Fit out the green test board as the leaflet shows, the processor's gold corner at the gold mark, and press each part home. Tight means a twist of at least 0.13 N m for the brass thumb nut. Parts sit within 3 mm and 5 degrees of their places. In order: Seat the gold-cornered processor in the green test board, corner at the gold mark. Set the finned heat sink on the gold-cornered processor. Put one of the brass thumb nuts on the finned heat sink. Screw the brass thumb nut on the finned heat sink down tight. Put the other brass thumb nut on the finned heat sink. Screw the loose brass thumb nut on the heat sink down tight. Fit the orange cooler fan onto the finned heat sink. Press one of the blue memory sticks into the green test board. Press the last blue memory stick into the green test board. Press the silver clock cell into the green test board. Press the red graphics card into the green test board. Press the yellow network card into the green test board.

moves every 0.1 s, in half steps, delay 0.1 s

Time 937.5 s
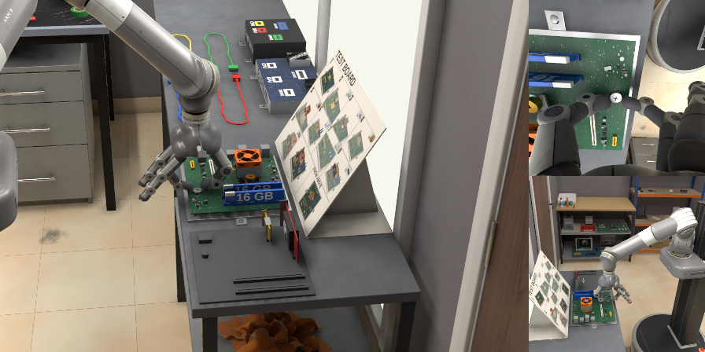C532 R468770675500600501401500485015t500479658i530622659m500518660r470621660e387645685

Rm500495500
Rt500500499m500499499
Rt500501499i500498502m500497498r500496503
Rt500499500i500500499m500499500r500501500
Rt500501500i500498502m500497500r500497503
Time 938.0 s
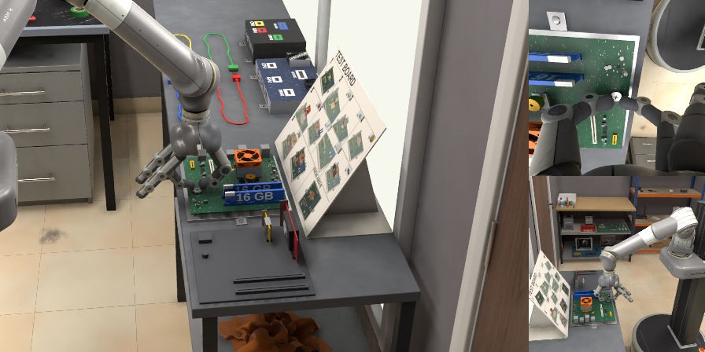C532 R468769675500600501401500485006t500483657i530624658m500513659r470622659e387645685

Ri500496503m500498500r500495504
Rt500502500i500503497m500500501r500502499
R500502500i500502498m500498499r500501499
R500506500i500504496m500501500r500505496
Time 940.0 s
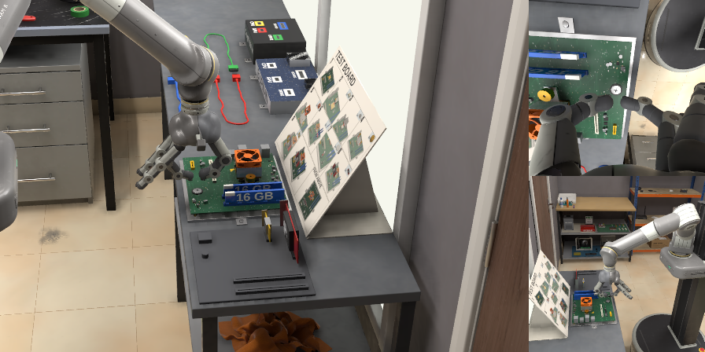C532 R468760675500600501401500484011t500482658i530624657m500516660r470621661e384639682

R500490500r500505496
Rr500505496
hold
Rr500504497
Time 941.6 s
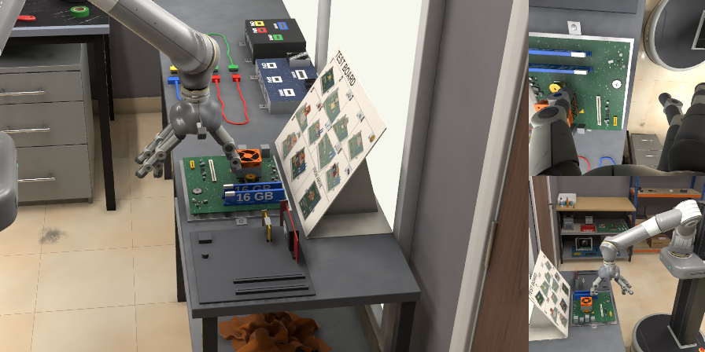C532 R469755674500600501401500484141t500416676i530625657m500581678r470623658e384637681

R551490456t500508500m500488500
R557488448501500498500t500507500m500488500
R559486444t500506500m500488500
R559486444499500497500t500507500m500488500
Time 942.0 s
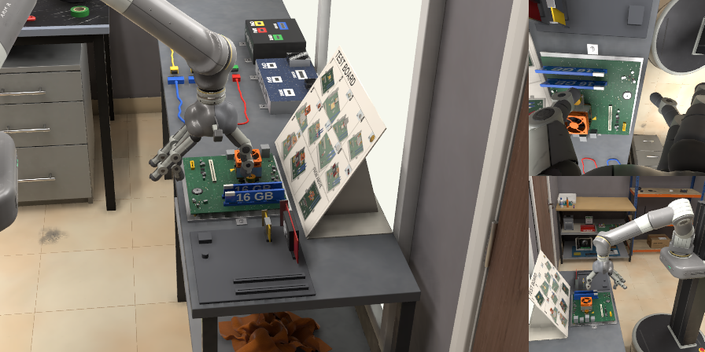C532 R481752664501600501401501484117t500426676i530625657m500566678r470623659e395638676

R561488445499500497500t500508500m500488500
R562488443500500496500t500508499m500488500
R562488443t500509499m500488500
R562490443t500509500m500488500
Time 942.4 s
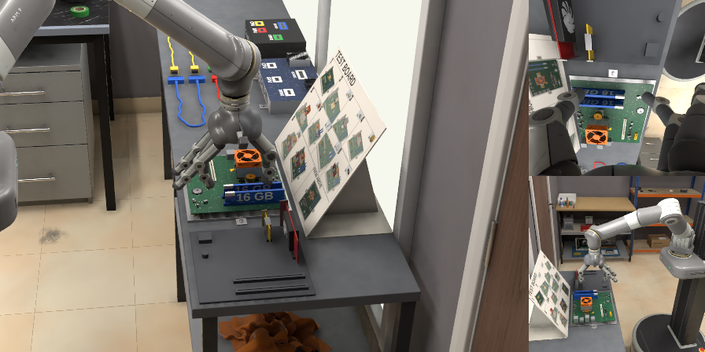C532 R494749651502600501401502484094t500434676i530625657m500552678r470623659e407640671

R562492443499500497500t500509500m500488500
R562492443500500496500t500510500m500488500
R559494444t500510500m500488500
R555498447t500510500m500488500
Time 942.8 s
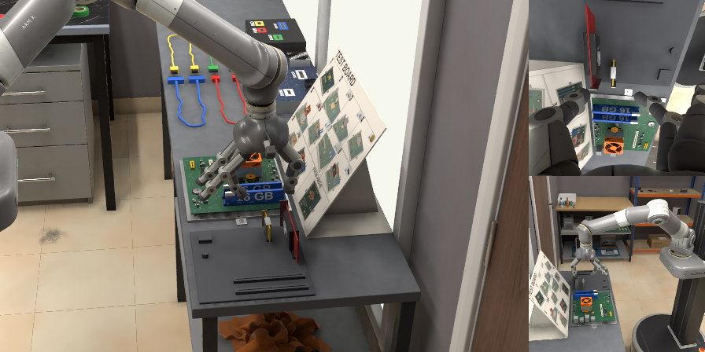C532 R508747639504600501401504484070t500444676i530625657m500537678r470623659e419644664

R550500453t500512500m500495500
R541504462t500512500m500495500
R529510474t500512500m500497500
R519512485t500512500
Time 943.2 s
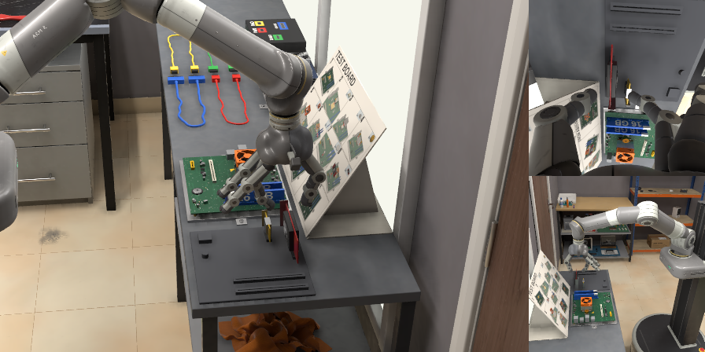C532 R518748630504600501401504484051t500455676i530625657m500529678r470623659e426648659

R508508493t500512500
Rt500504499i500499501m500493498r500501499
Rt500514495i500495504m500476491r500499501
R500500500501500498500t500503499i500500499m500497499r500502498
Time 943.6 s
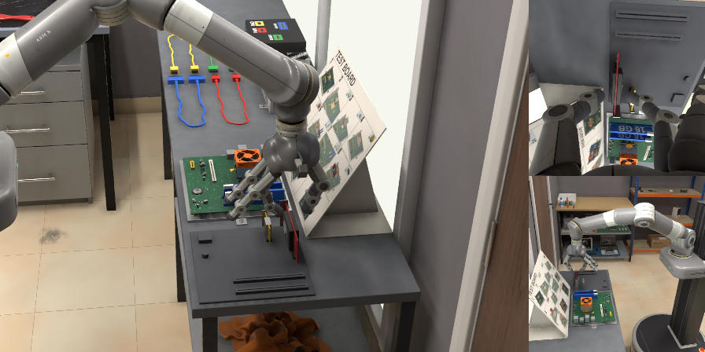C532 R520749628504600501401504484035t500467676i530624657m500526678r470623659e428649657

Rt500513497i500497503m500488496r500499500
Rt500499502i500503497m500514505r500503497
R500502500t500498502r500505496
R501520498498500499500r500505496
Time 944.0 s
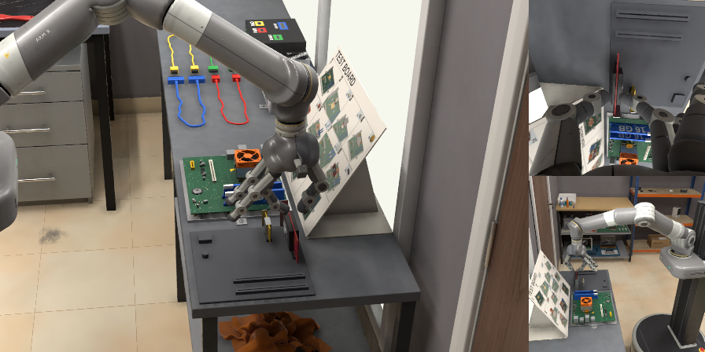C532 R520750628505600501401505484019t500475674i530623659m500518676r470620661e428649657

R501538498497502501500i500505496r500504496
R502544501i500505496r500501499
R500540500
R500522500r500503497
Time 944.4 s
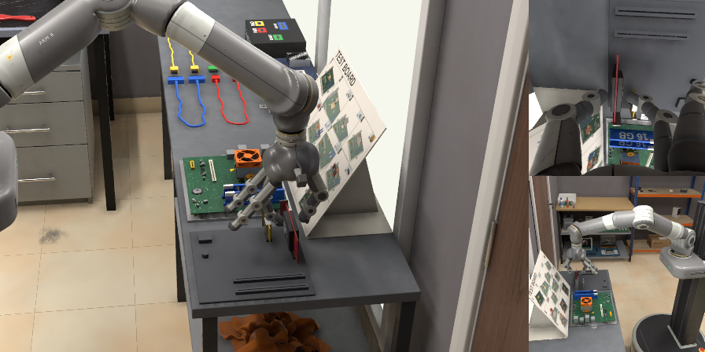C532 R521756628504600500401504485030t500472676i530622659m500526678r470623659e430653658

hold
R500500500
Rt500504500m500495500r500502498
Rt500511500m500488500
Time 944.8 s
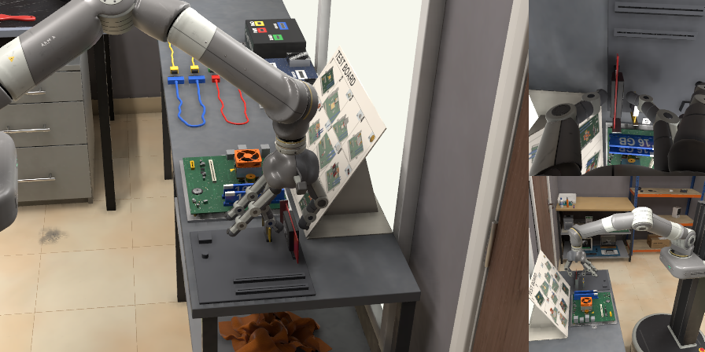C532 R520759628504600500401504485029t500472676i530625657m500525678r470622659e431654659

Rt500505498i500499501m500491497r500501499
Rt500502500i500500499m500497500r500503497
Rt500505498i500499500m500492497r500502498
Rt500514496i500497503m500479492r500499500
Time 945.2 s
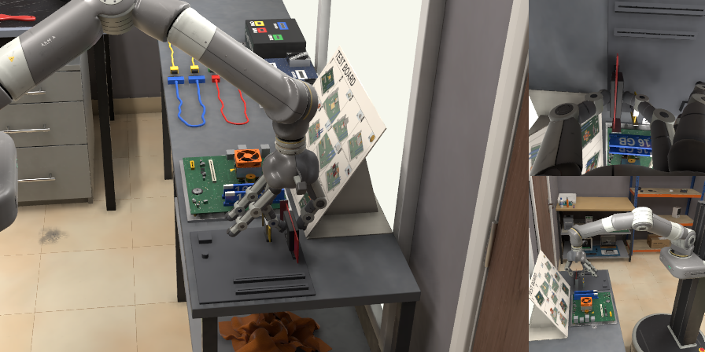C532 R520759628504600500401504485018t500477675i530622660m500519678r470621660e431654659

Rt500522491i500495504m500467484r500496503
Rt500523490i500494505m500466482r500493505
Ri500492506r500495504
Ri500492506r500497502
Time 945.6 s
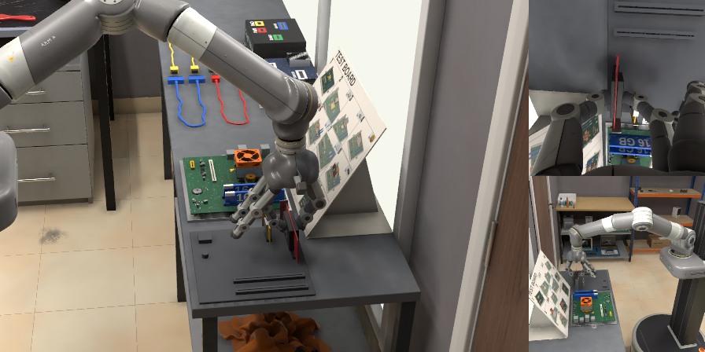C532 R520759628504600500401504485014t500479675i530615665m500517677r470610669e431654659

Rr500499501
Ri500495503
Rr500497502
Ri500497502r500498501
Ri500495503
